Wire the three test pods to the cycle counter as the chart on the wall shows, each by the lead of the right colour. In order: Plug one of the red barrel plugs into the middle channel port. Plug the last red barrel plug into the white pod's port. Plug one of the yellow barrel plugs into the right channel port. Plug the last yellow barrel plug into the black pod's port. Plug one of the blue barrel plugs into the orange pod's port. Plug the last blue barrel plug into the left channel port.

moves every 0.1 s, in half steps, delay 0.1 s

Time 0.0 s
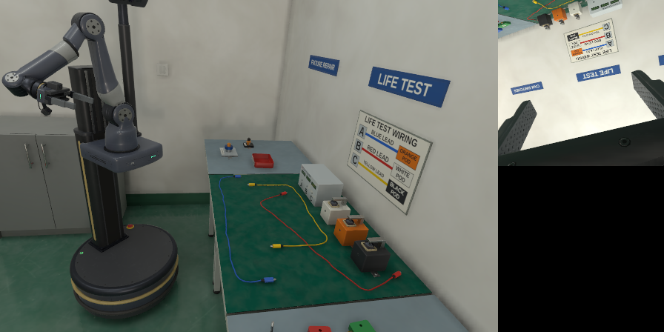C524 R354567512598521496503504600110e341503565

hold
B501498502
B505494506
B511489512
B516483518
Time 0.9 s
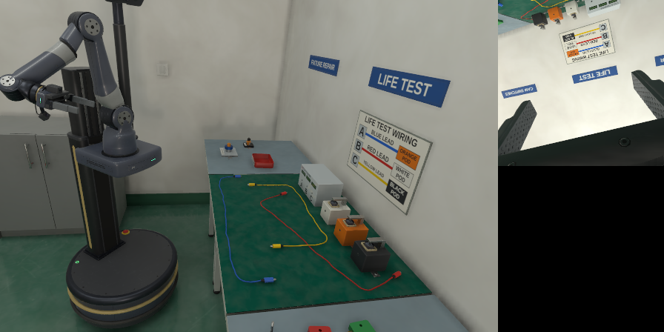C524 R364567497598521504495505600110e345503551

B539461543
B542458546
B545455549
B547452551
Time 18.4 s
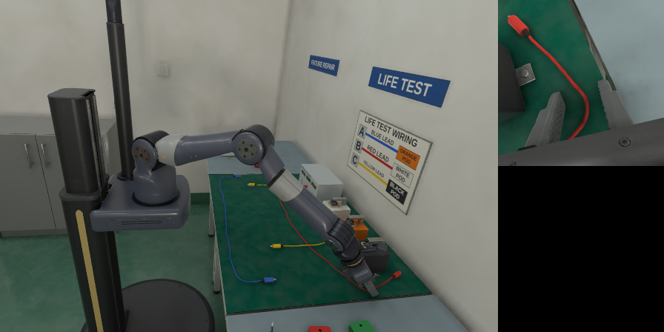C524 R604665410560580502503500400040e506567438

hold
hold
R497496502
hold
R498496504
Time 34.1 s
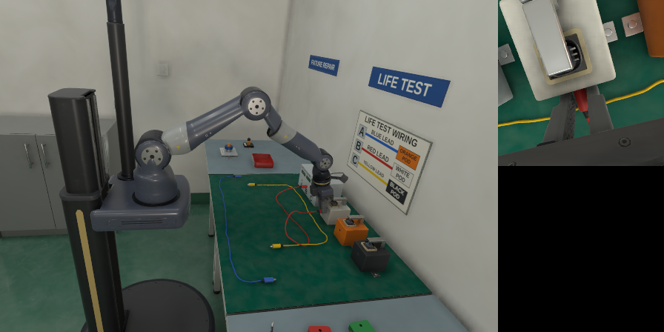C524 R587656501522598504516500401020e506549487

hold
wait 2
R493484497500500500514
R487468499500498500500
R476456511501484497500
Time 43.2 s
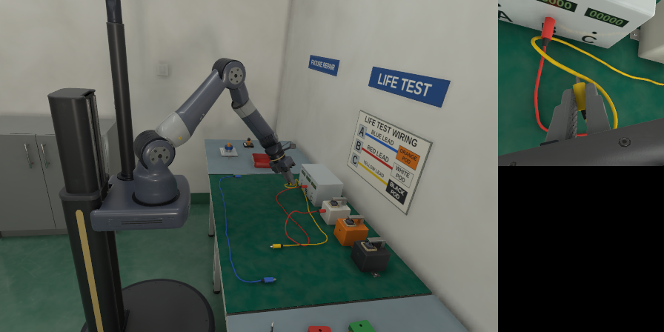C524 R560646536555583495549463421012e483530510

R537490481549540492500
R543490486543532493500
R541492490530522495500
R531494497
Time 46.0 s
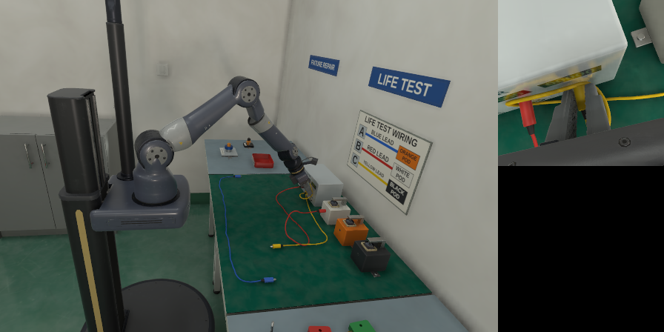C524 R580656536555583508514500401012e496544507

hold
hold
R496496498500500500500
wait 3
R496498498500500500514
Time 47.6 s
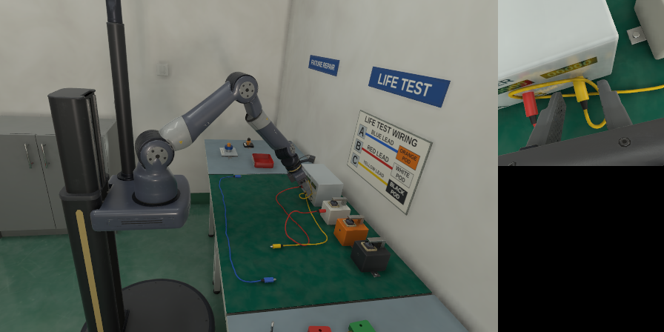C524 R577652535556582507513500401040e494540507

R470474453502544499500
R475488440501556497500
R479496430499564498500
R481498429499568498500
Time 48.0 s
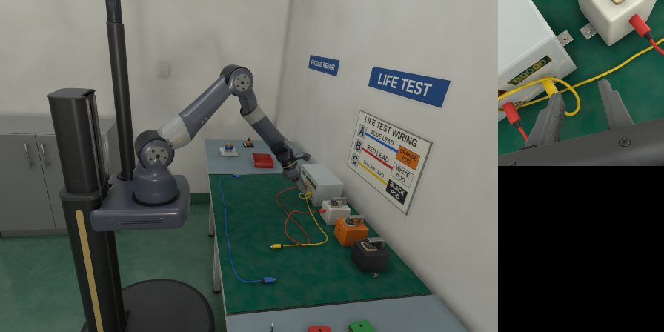C524 R571648524556582488478500402040e490534507

R479500430499568498500
R476502430499568498500
R473502429499568498500
R474500431499568498500
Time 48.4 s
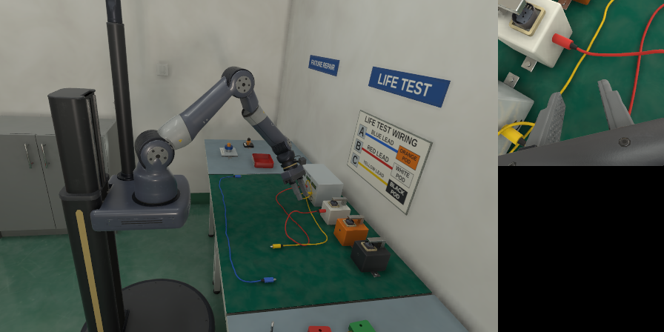C524 R567649509543581461433500426040e491536507

R474500431499568498500
R474500434499566498500
R472500435497568499500
R470500436497568499500
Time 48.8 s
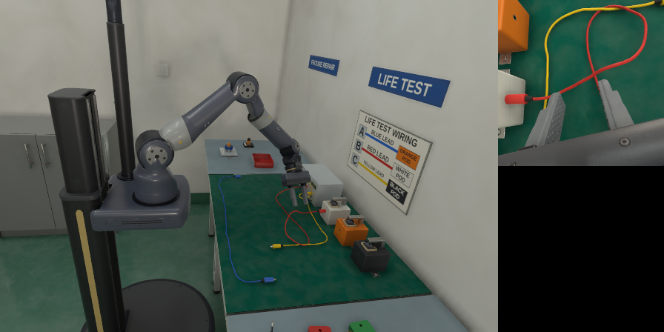C524 R561649495519581444405500468040e495540505

R470502436499566498500
R472500437500566500500
R471500440498566501500
R472502442498566501500
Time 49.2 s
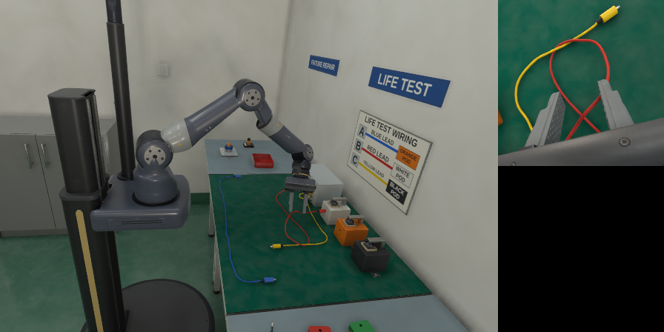C524 R556649481489580441402500518040e501544498

R472502442498568501500
R472500442498568501500
R471502445498566501500
R473502446498566501500
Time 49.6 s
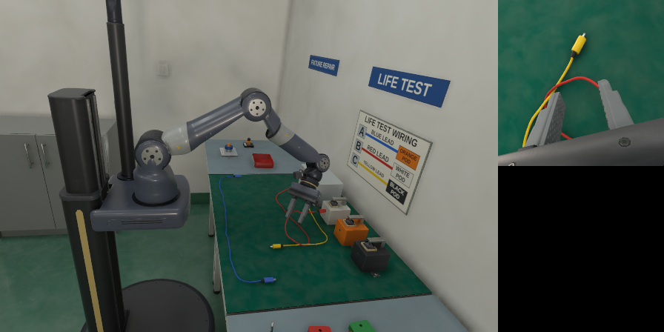C524 R550650469460579453423500564040e506550488

R474502448498566501500
R475504450498566501500
R476512451498562501500
R478518459500554500500
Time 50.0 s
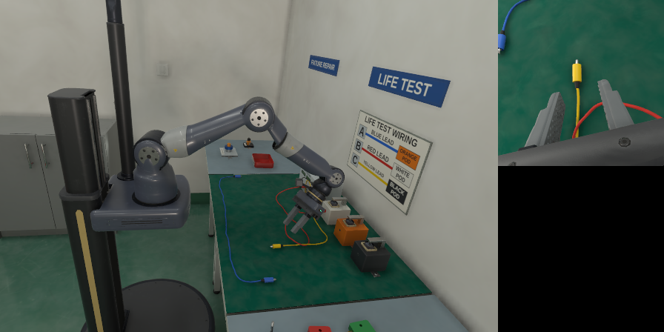C524 R545651458442578477464500593040e510555474

R481524474500532500500
R485524488500512500500
R490516499
R496506500
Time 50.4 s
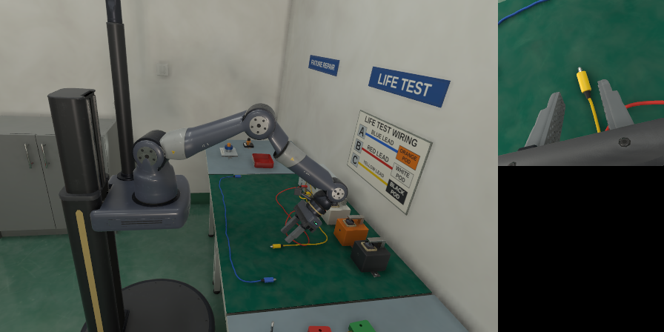C524 R541656453438578490484500599040e511558466

hold
hold
R493510500500498500494
R484522501500494500500
R476532499500492500500
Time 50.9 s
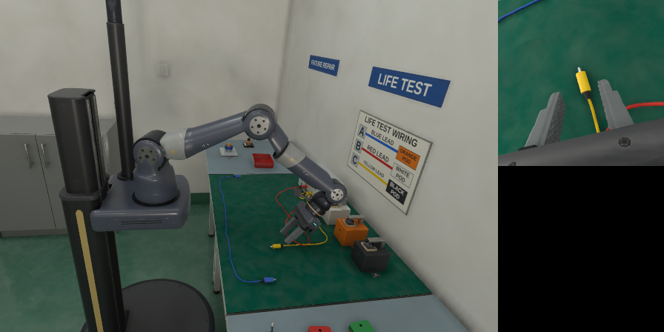C524 R541657453438578489483500599040e511558466

R475532497499494498500
R477528498
R484520498
R491510497
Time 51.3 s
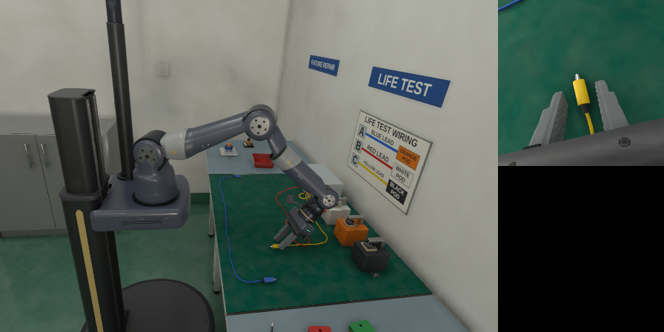C524 R536664453439578486479500598034e511559467

R494502499
hold
hold
R500498500500500500466
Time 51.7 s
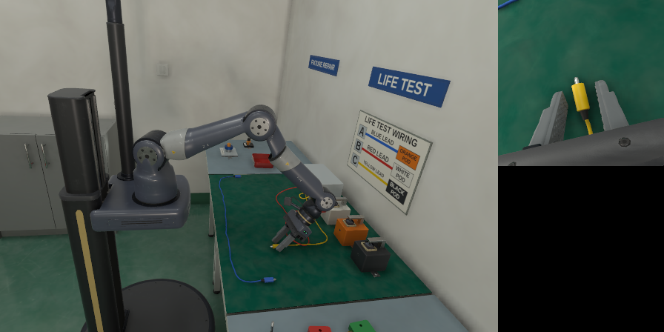C524 R535666453439578486479501598034e511559466

hold
hold
hold
hold
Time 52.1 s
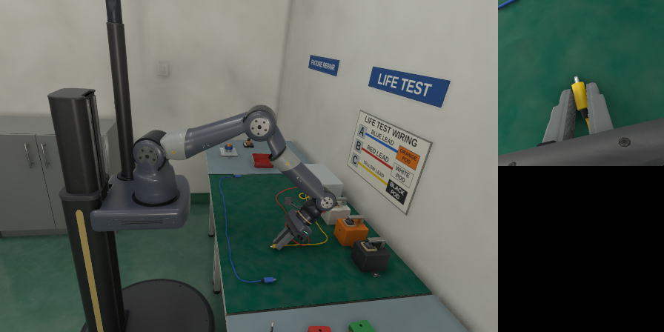C524 R535665453439578486479501598014e511559466

hold
R499496498
R502484499
R506468501503498498500
R514454500516488492500
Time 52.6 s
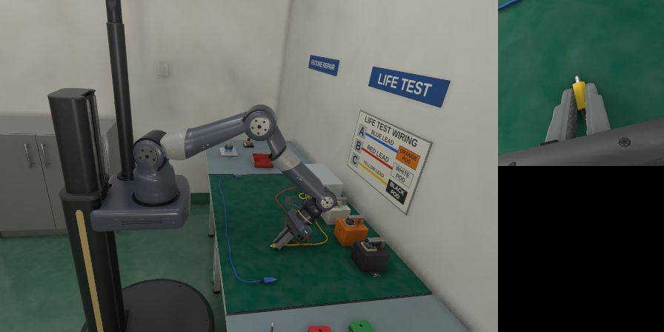C524 R535664453439578486479501598012e511558466

R522450498532476487500
R526460495543466482500
R527472494547460477500
R525480494548456474500
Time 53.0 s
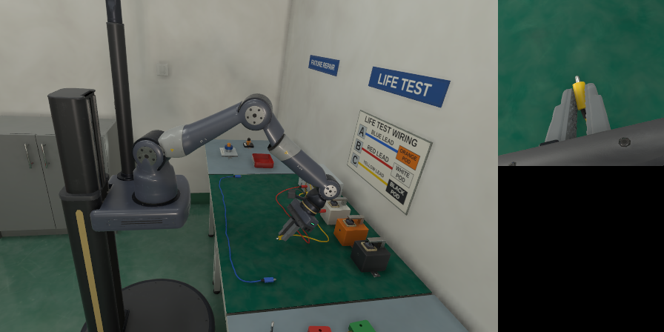C524 R540655453448585494463483591012e506549464

R525482491545452471500
R525484491542450468500
R525486491536448467500
R527488490532446465500
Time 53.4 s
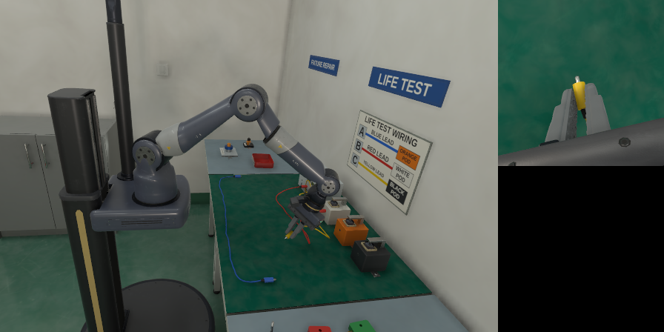C524 R546651451466594509430468564012e501542459

R528490489528446463500
R530492488526446462500
R530492488520446461500
R530494488513444458500
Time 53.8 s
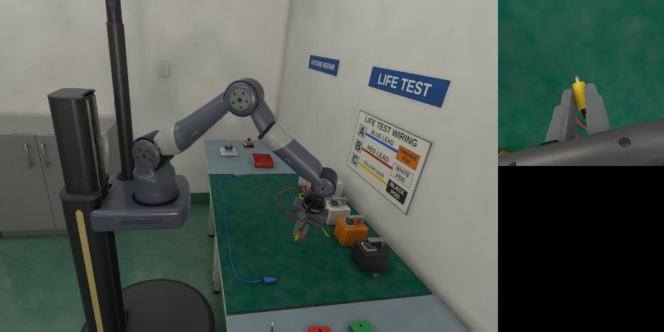C524 R553649449486597521405482523012e497538454

R531494485508444457500
R531494485503444457500
R534496483500444455500
R532496484495444456500
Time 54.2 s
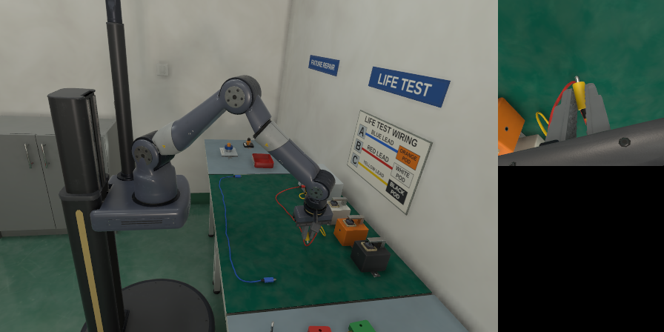C524 R560648445507596527403513482012e494536451

R531496482489444457500
R533494481485446458500
R533494481480446458500
R533494481476448459500
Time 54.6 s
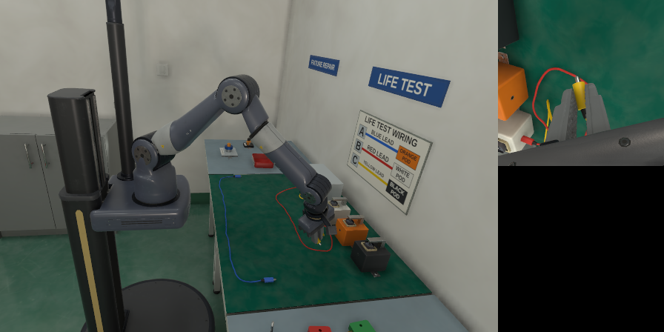C524 R568647442527592528427538444012e493536448

R531492482470448460500
R530492480466448462500
R532490479463450464500
R532488479459452467500
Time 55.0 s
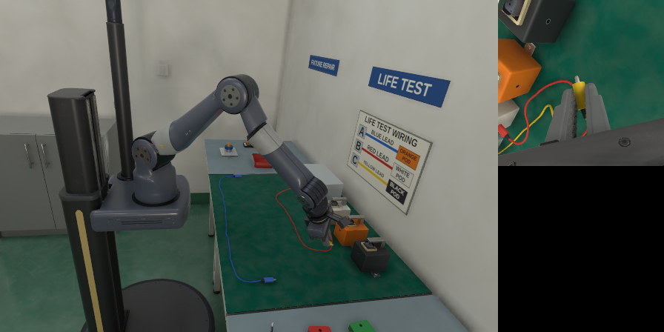C524 R575646437544587522467539414012e493535447

R533488481456454469500
R537488483457458473500
R539490487459464477500
R539492494473478484500
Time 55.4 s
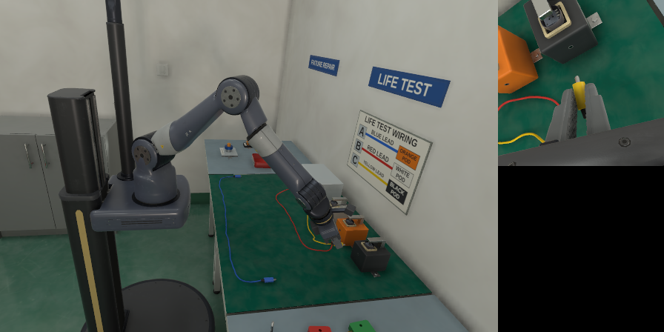C524 R583644433558581514505513401012e493536447

R534494502490492495500
R521496503
R506498501499498498500
hold
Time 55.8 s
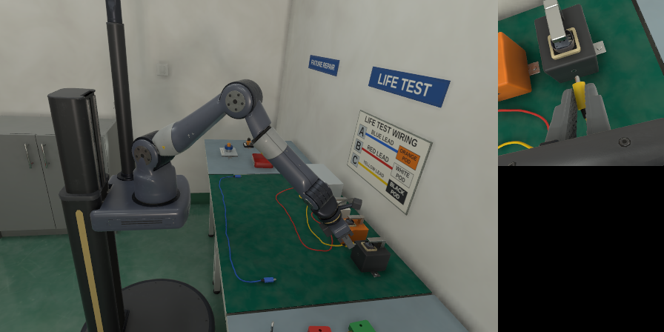C524 R590643433562578510516500401012e496539448

R497498499500500500500
hold
hold
hold
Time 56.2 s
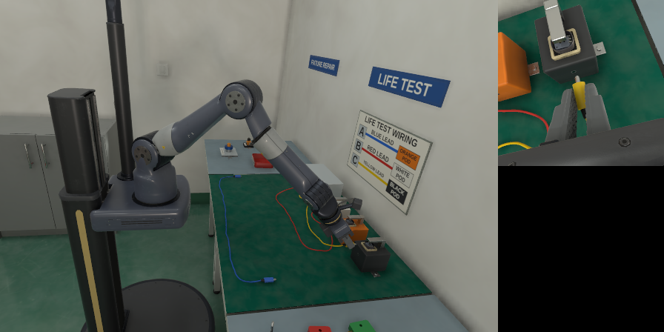C524 R590643433562578510516499401012e496539448

hold
hold
R497498502
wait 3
R499516503
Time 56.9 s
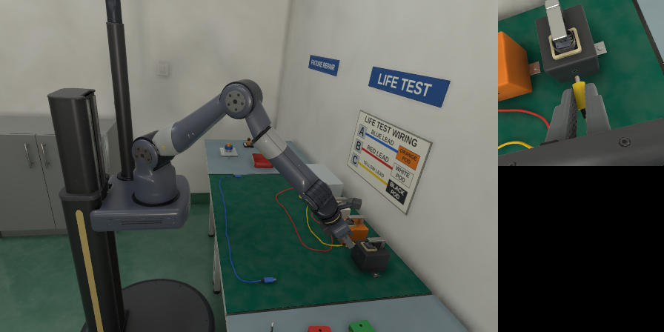C524 R590643433562578510516500401012e496539448

R502534506
R504544509
R505544511502498499500
R510536508
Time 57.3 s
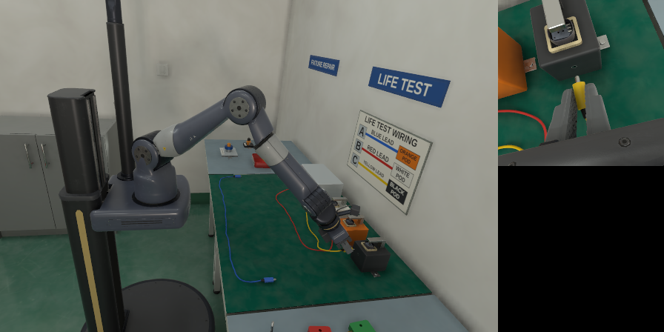C524 R591651434562578510517500401012e498542448

R516522506
R516510506
R515504505
R516500502
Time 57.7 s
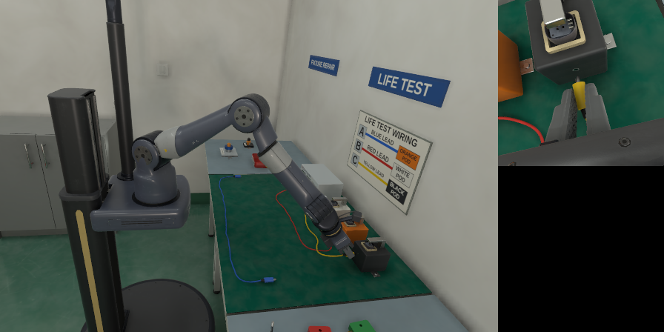C524 R594656436562578511517500401012e502548448

R517498504
R519496504
R522494505
R522494505
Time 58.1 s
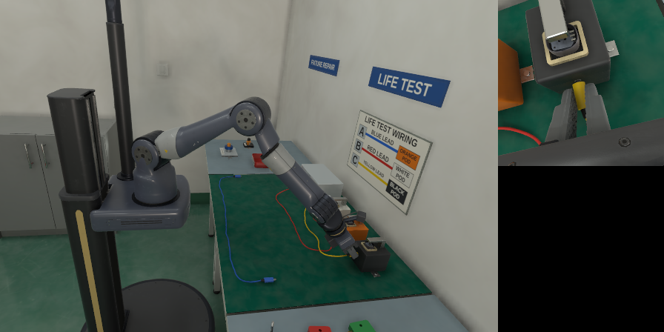C524 R597656436561578511517500401012e503550449

R519494504
R518494503
hold
hold
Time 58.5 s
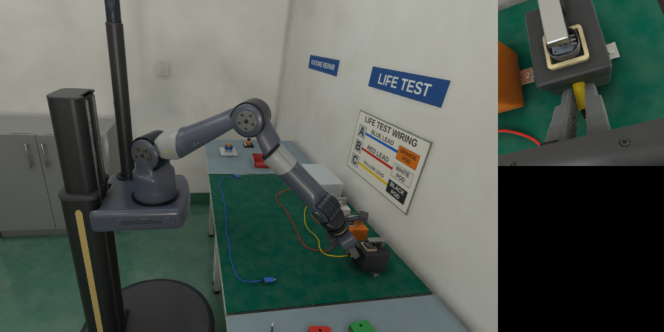C524 R598656436560579511517501401012e504551449

R506496501
R494498499
R493498500
R493498500
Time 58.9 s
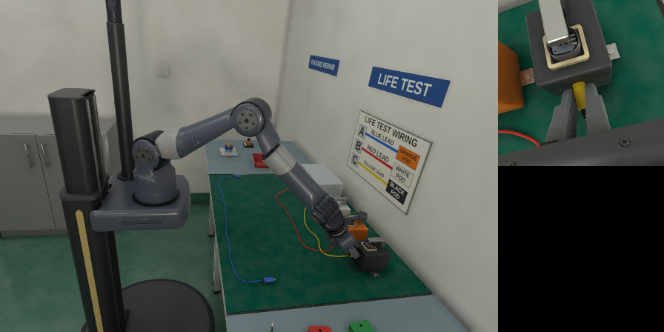C524 R598656436562578511517500401012e504551449

hold
hold
R497498499500500500500
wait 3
R497498499
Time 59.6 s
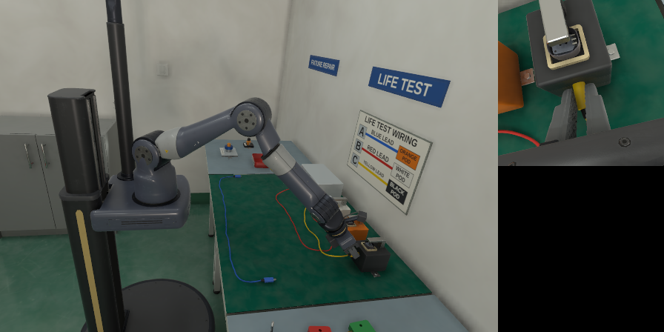C524 R598656436562577511517500402012e503551449

hold
hold
hold
R497498499500500500514
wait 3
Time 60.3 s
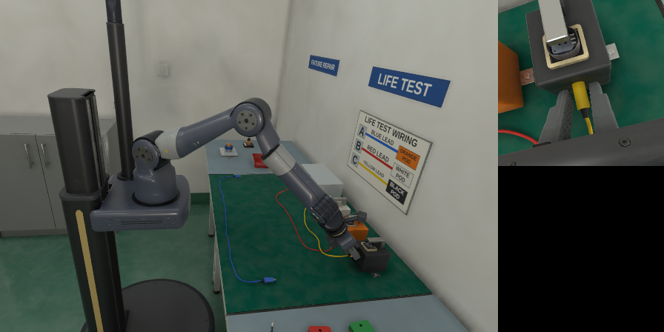C524 R598656436562577511517500402026e503551449

hold
hold
R487488499500500500514
R473476496
R450464489
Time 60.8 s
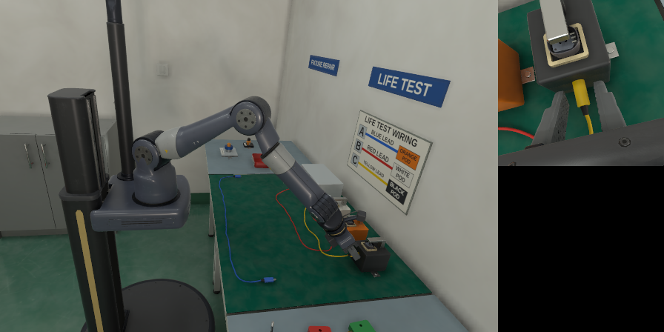C524 R596654436562578511517500401036e503550449

R431462485501500502500
R409474478501502502500
R393492471
R387502468
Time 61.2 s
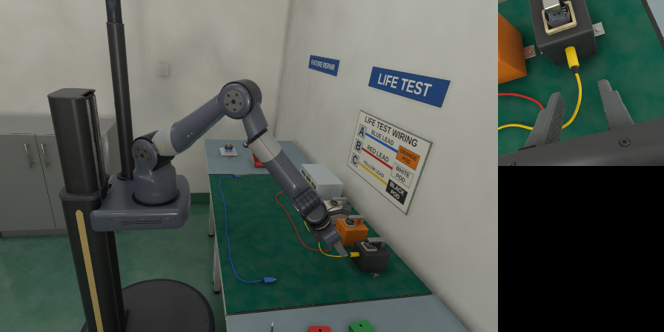C524 R580648432562578511516501401040e495538447

R388502467
R388502467500502500500
R388504467
R387504468
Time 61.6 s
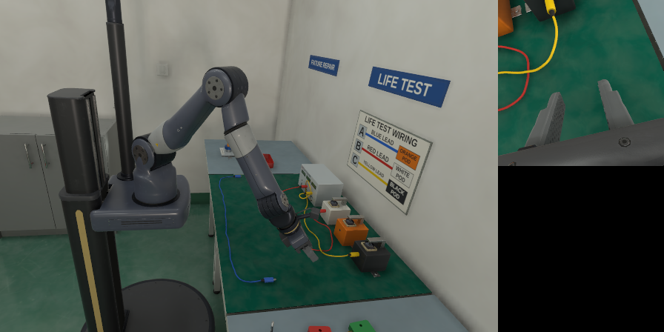C524 R556649424562578510515500401040e485530441

R387504468
R388504467
R391508468501502502500
R401514471
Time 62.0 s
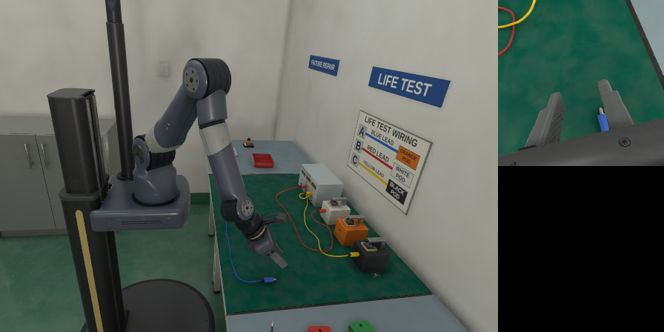C524 R532650417562578510515500401040e474525433

R418522477
R455528486
R491528497
R504518500
